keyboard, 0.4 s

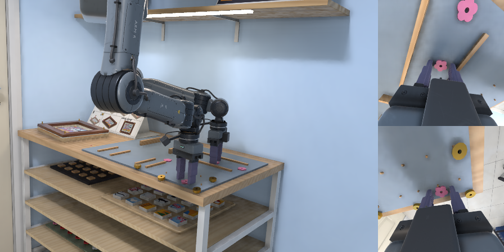R 13 377 1094, 0 100 0, 69 0 -72, 43. L 129 377 1339, 0 100 0, -39 0 -92, 42. Base. Camera 402, 1 18 98, 100 -6 0

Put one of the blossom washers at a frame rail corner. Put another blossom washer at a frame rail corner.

R> d1 f3 L> f4
